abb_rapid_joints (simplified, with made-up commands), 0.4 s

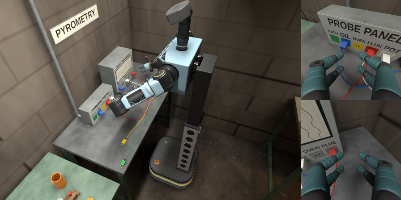R joints 51 68 -100 119 -9 -70 -156, 464 -327 969, 74 -30 -60, -38 -92 -1, 33, tips 19 -24 131, 19 24 131, -19 25 131, -19 -25 131. L joints 60 39 -110 114 0 -91 -150, 464 177 967, 75 29 -60, 37 -93 1, 32, tips 19 24 131, 19 -24 131, -19 -25 131, -19 25 131. Torso joints 868. Base. Camera -180 979 1988, 29 -65 -70, -92 -40 -1
T_ROB_R: MoveAbsJ [50.6,67.5,-99.7,119.0,-8.6,-69.8,-156.3], v10, fine, tool0;
T_ROB_R: g_MoveTo 32.5;
T_ROB_R: Set_thumb [18.6,-24.3,131.0];
T_ROB_R: Set_index [18.6,24.4,131.1];
T_ROB_R: Set_middle [-18.6,24.8,131.1];
T_ROB_R: Set_ring [-18.6,-24.6,131.3];
T_ROB_L: MoveAbsJ [59.9,38.7,-109.9,113.9,0.5,-90.9,-149.9], v10, fine, tool0;
T_ROB_L: g_MoveTo 32.2;
T_ROB_L: Set_thumb [18.5,24.2,130.8];
T_ROB_L: Set_index [18.6,-24.2,131.1];
T_ROB_L: Set_middle [-18.6,-25.0,130.8];
T_ROB_L: Set_ring [-18.6,25.1,131.0];
Set_torso [867.6];
Set_base [0.0,0.0,0.0];

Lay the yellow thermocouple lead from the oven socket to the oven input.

T_ROB_R: MoveAbsJ [46.1,67.8,-98.1,120.3,-3.5,-84.8,-145.4], v150, fine, tool0;
T_ROB_R: g_MoveTo 32.2;
T_ROB_R: Set_index [18.6,24.5,131.0];
T_ROB_R: Set_middle [-18.6,24.9,131.1];
T_ROB_R: Set_ring [-18.6,-24.8,131.4];
T_ROB_L: MoveAbsJ [53.6,40.8,-106.3,115.3,4.2,-104.5,-138.9], v200, fine, tool0;
T_ROB_L: g_MoveTo 31.9;
T_ROB_L: Set_index [18.6,-24.3,131.0];
T_ROB_L: Set_middle [-18.6,-24.8,130.8];
T_ROB_L: Set_ring [-18.6,25.1,131.1];
Set_base [-0.2,0.0,0.0];
